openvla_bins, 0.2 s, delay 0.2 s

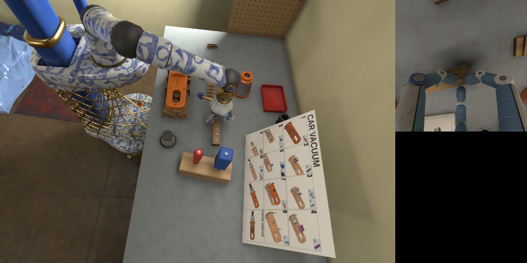R 85 -60 897, -8 44 90, 76 -56 34, 18, tips 0 -17 133, 15 9 132, -15 9 132. Base. Camera 1582, 8 -44 -90

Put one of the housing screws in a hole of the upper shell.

128 128 128 128 128 128 24 128 133 129 125 126 128 131 126 129 128 128 128
